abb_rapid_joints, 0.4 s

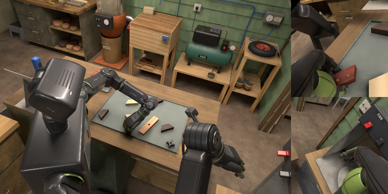R joints 114 46 -74 100 -98 98 -127, 490 -198 429, 0 0 -100, 100 0 0, 96, tips 15 -12 123, 21 106 124, 4 106 125, -13 107 122, -28 104 102. L joints 55 60 -75 100 -80 104 71, 299 321 27, -11 20 -97, 90 44 -1, 13, tips 15 -26 124, 16 -66 125, 6 -43 72, -10 -40 64, -21 -39 57. Torso joints 472. Base. Camera 185 -458 991, 18 72 -67, 98 -19 7
T_ROB_R: MoveAbsJ [114.0,45.8,-74.2,100.3,-97.8,97.9,-127.3], vmax, fine, tool0;
T_ROB_R: g_MoveTo 96.0;
T_ROB_R: Set_thumb [14.9,-12.0,123.1];
T_ROB_R: Set_index [21.1,105.6,124.2];
T_ROB_R: Set_middle [3.9,106.3,125.3];
T_ROB_R: Set_ring [-12.6,106.7,121.6];
T_ROB_R: Set_little [-28.2,104.4,102.2];
T_ROB_L: MoveAbsJ [54.8,59.6,-74.8,100.1,-80.3,103.8,70.9], vmax, fine, tool0;
T_ROB_L: g_MoveTo 13.4;
T_ROB_L: Set_thumb [15.0,-26.1,124.3];
T_ROB_L: Set_index [15.7,-65.6,125.4];
T_ROB_L: Set_middle [6.1,-43.4,71.7];
T_ROB_L: Set_ring [-9.7,-40.0,63.6];
T_ROB_L: Set_little [-20.9,-39.1,57.5];
Set_torso [471.8];
Set_base [0.0,0.0,0.0];

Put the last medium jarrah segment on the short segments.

T_ROB_R: MoveAbsJ [114.1,45.8,-74.1,100.4,-97.7,97.9,-127.2], vmax, fine, tool0;
T_ROB_L: MoveAbsJ [58.8,66.3,-71.7,108.4,-76.2,109.7,70.7], vmax, fine, tool0;
T_ROB_L: g_MoveTo 0.5;
T_ROB_L: Set_thumb [16.0,-44.2,119.3];
T_ROB_L: Set_index [17.5,-47.7,119.4];
T_ROB_L: Set_middle [6.1,-43.5,67.3];
T_ROB_L: Set_ring [-9.7,-39.9,59.2];
T_ROB_L: Set_little [-20.3,-39.1,54.6];
